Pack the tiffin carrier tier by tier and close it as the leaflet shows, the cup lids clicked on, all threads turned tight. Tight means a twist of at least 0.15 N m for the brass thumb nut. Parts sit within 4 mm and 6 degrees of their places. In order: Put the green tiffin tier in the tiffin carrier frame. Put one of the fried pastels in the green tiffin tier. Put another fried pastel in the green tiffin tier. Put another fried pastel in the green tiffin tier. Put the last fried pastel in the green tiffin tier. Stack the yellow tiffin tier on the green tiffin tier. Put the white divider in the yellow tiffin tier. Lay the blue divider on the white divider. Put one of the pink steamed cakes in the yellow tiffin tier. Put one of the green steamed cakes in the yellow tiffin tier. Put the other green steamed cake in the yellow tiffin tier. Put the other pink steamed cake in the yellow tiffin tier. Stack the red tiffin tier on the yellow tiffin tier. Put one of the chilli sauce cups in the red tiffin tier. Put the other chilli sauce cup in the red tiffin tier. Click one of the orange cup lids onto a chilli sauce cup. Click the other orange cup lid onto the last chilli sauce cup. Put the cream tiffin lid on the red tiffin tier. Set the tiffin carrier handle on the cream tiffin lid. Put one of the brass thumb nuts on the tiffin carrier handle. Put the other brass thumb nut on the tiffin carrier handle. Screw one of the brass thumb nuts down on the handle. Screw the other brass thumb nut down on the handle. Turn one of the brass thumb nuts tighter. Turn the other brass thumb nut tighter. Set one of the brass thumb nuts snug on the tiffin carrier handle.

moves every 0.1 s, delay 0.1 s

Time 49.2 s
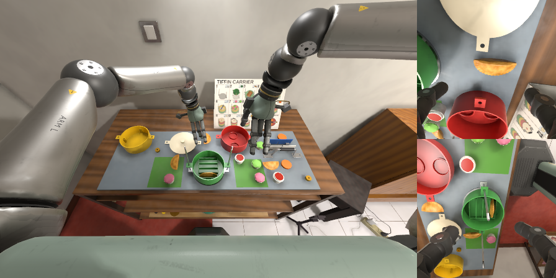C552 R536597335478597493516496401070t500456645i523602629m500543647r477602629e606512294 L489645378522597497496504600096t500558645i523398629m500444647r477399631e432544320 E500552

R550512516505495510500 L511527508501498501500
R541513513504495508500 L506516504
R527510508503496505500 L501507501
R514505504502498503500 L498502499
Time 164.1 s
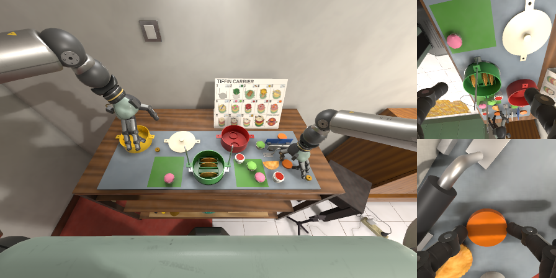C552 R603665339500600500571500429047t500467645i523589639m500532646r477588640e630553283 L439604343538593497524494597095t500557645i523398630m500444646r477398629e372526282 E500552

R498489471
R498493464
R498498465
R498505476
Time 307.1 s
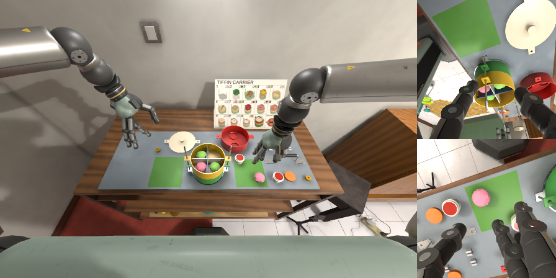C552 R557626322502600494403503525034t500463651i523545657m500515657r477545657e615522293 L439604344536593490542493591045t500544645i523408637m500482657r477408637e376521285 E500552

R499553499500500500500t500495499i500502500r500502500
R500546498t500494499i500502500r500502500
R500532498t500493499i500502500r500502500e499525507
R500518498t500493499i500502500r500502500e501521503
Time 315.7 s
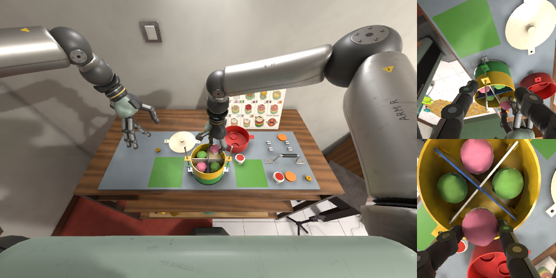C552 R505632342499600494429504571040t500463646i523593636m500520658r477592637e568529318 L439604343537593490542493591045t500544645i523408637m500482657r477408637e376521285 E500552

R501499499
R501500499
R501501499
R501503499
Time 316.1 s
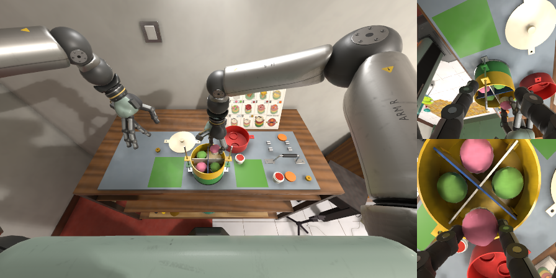C552 R505632342499600494429504571040t500463646i523593636m500520658r477592637e568529318 L439604343536593490542493590045t500544645i523408637m500482657r477408637e376521285 E500552

R501504499
R501505499
R501505499
R501505499
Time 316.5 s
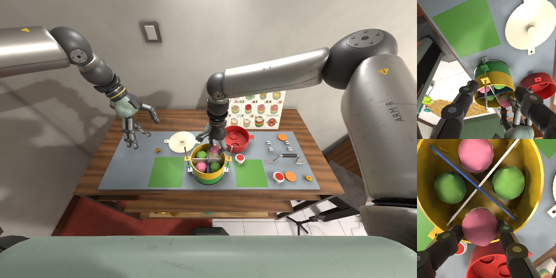C552 R505635342499600494429504571040t500463646i523593636m500520658r477592637e568531318 L439604343537593490542493591045t500544645i523408637m500482657r477408637e376521285 E500552

R501504499
R501504499
R501505499
R501505499
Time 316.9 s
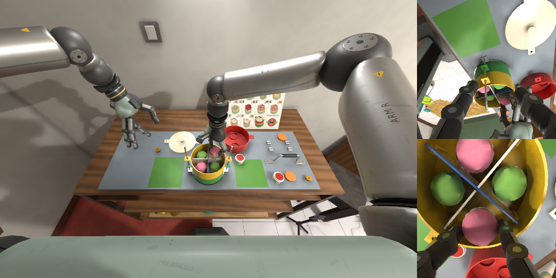C552 R505637343499600494429504571040t500463646i523593636m500520658r477592637e567532319 L439604343536593490542493591045t500544645i523408637m500482657r477408637e376521285 E500552

R501505499
R501505499
R502505499
R502504499
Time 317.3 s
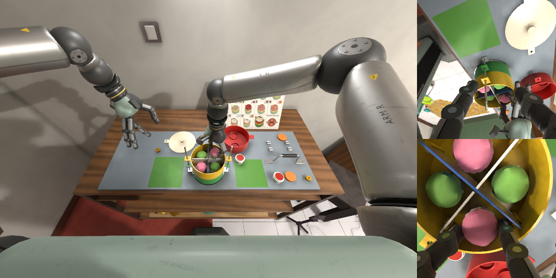C552 R505640343499600494429504571040t500463646i523593636m500520658r477592637e567534319 L439604343537593490542493591045t500544645i523408637m500482657r477408637e376521285 E500552

R501504499
R501505498
R501505498
R501505499
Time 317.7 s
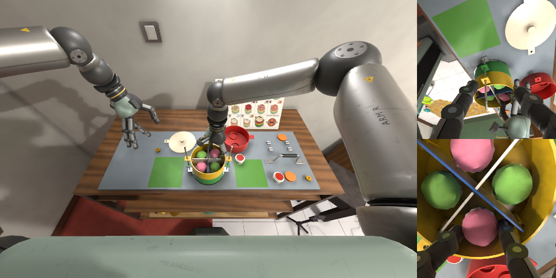C552 R505642343499600494429504571040t500463646i523593636m500520658r477592637e567536320 L439604343537593490542493591045t500544645i523408637m500482657r477408637e376521285 E500552

R501505499
R500504499
R500504499
R501504499
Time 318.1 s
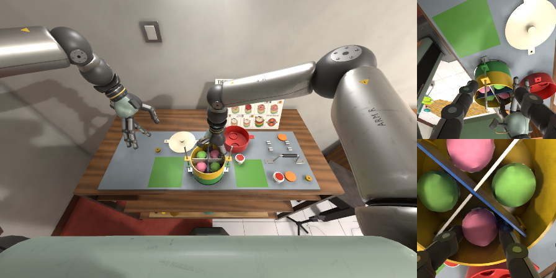C552 R505644343499600494429504571040t500463646i523593636m500520658r477592637e566537320 L439604343536593490542493591045t500544645i523408637m500482657r477408637e376521285 E500552

hold
R501500499
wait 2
Rt500492500m500499500
Rt500490500m500499500
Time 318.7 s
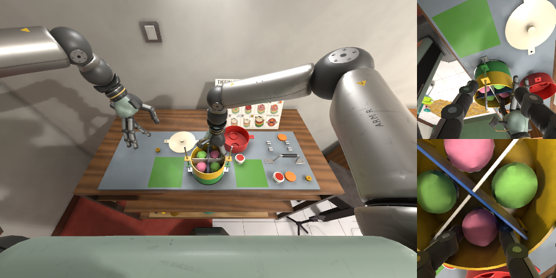C552 R505645343499600494429504571040t500463646i523593636m500520658r477592637e566538320 L439604343537593490542493591045t500544645i523408637m500482657r477408637e376521285 E500552

Rt500490500m500501500
Rt500492499m500501500
Rt500496499
Rt500498498m500501500
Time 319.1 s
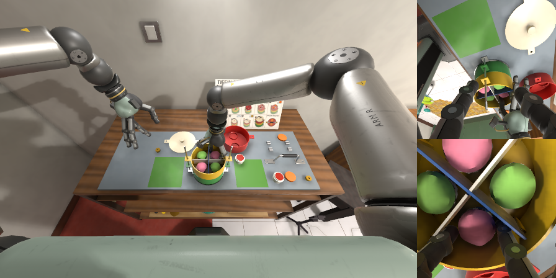C552 R505645343499600494429504571047t500454646i523593636m500519657r477592637e566538320 L439604343537593490542493591045t500544645i523408637m500482657r477408637e376521285 E500552

Rt500500498
Rt500501499
Rt500503500
Rt500503501
Rt500503502
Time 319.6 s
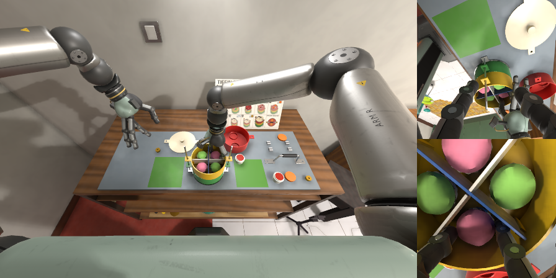C552 R505645343499600494429504571045t500455645i523593636m500518657r477592637e566538320 L439604343536593490542493590045t500544645i523408637m500482657r477408637e376521285 E500552

R501500499
hold
Rt500502501
R501500499
hold
Rt500501499
R501500499
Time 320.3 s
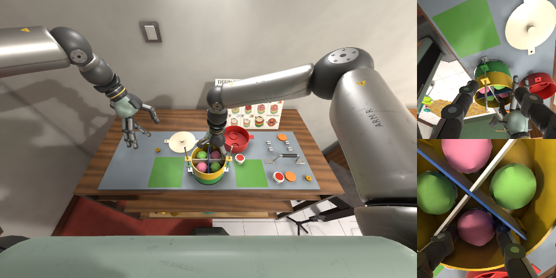C552 R505646343499600494429504571045t500456646i523593636m500518657r477592637e566538320 L439604343537593490542493591045t500544645i523408637m500482657r477408637e376521285 E500552

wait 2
R500500500
R500499500
R500497500
R500495500
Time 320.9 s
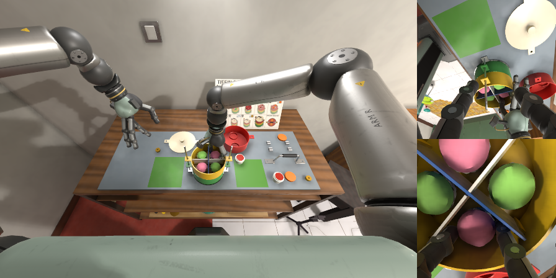C552 R505646343499600494429504571045t500456646i523593636m500518657r477592637e566538320 L439604343536593490542493591045t500544645i523408637m500482657r477408637e376521285 E500552

R499494500t500499500m500501500
R499494500
R500494500e498493499
R501495500e498494499
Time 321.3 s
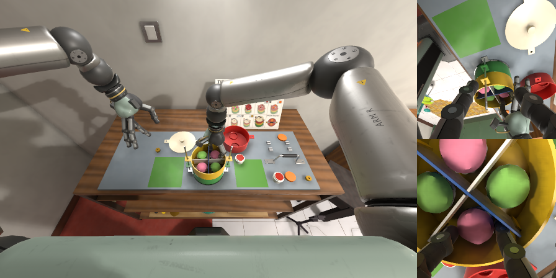C552 R504644343499600494429504571044t500456646i523593636m500517657r477592637e565537320 L439604343536593490542493591045t500544645i523408637m500482657r477408637e376521285 E500552

Re498499500
R501499499t500502500
hold
Rt500503499
R501498499
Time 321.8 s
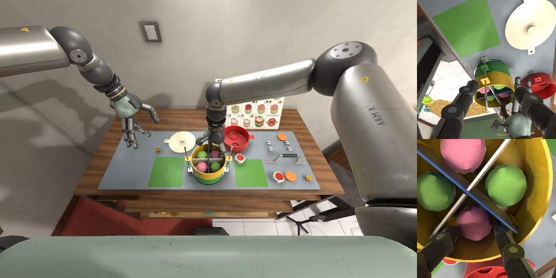C552 R504642344499600494429504571042t500456646i523593636m500516657r477592637e565536320 L439604343537593490542493591045t500544645i523408637m500482657r477408637e376521285 E500552

R501497498
R500493498t500502500
R501487499t500501500
R501480499
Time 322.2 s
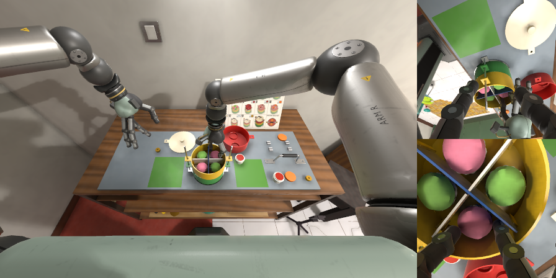C552 R504640344499600494429504571040t500459645i523593636m500516657r477592637e565535320 L439604343537593490542493591045t500544645i523408637m500482657r477408637e376521285 E500552

R502474499
R502473498
R501473498
R502481498
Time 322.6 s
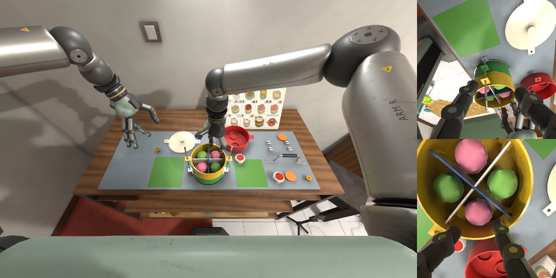C552 R504630343499600494429503571040t500459645i523593636m500516657r477592637e567529318 L439604343537593490542493590045t500544645i523408637m500482657r477408637e376521285 E500552

hold
hold
hold
R496501497
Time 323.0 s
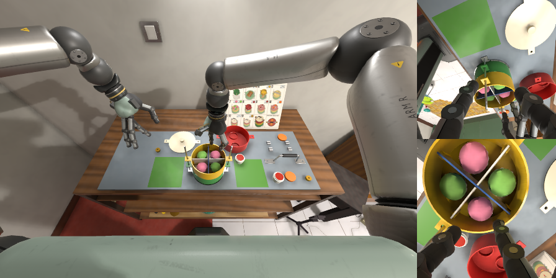C552 R505627343499600494429503571040t500459645i523593636m500516657r477592637e568527317 L439604343537593490542493591045t500544645i523408637m500482657r477408637e376521285 E500552

R489502494e489499501
R480504491
R474506489
R472508488
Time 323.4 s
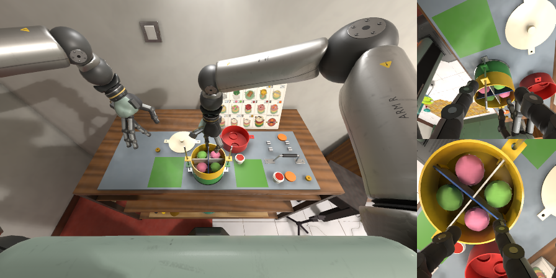C552 R498628341499600494429504571040t500459645i523593636m500516657r477592637e563527318 L439604343536593490542493590045t500544645i523408637m500482657r477408637e376521285 E500552

R475510489
R484513494
R493515498
R497512500
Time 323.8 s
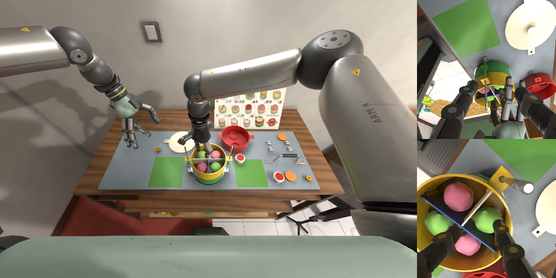C552 R489633338499600494429504571040t500459645i523593636m500516657r477592637e555531319 L439604343537593490542493591045t500544645i523408637m500482657r477408637e377521285 E500552

R497506502
R497501502
R498499500
R499499500
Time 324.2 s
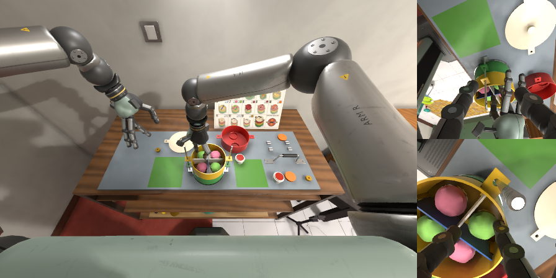C552 R487636339499600494429504571040t500459645i523593636m500516657r477592637e552534319 L439604343536593490542493590045t500544645i523408637m500482657r477408637e376521285 E500552

R499499500
R500499500
hold
R504497497
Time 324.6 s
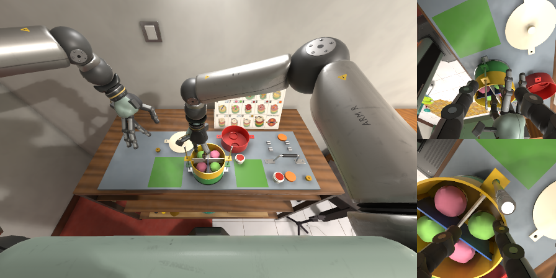C552 R486636339499600494429504571039t500459645i523593636m500516657r477592637e551534320 L439604343537593490542493591045t500544645i523408637m500482657r477408637e376521285 E500552

R506493495
R506484496
R504476497e503483496
R503477498
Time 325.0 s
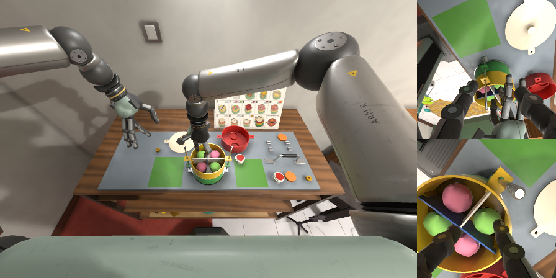C552 R488631338499600494429503571040t500459645i523593636m500516657r477592637e554532319 L439604343536593490542493591045t500544645i523408637m500482657r477408637e376521285 E500552

R502483498
R501491498
R501497499
hold
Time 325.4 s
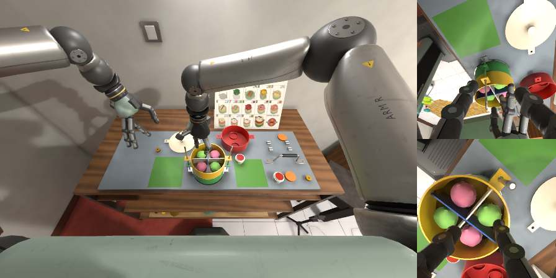C552 R488625338499600494429503571040t500459645i523593636m500516657r477592637e555527318 L439604343537593490542493591045t500544645i523408637m500482657r477408637e376521285 E500552

hold
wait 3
R502499498
hold
hold
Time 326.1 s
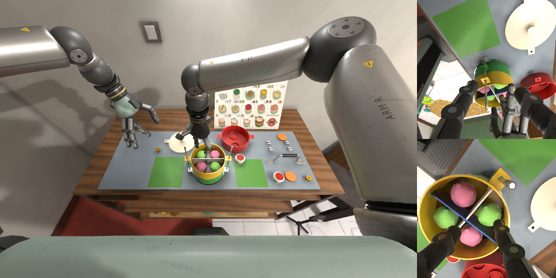C552 R489626338499600494429504571040t500459645i523593636m500517657r477592637e555527318 L439604343537593490542493591045t500544645i523408637m500482657r477408637e376521285 E500552

hold
Rt500497501m500508501
Rt500480500i500503498m500527500r500503498
R501499499t500459494i500506495m500560489r500507495
Rt500453488i500509493m500569479r500509493
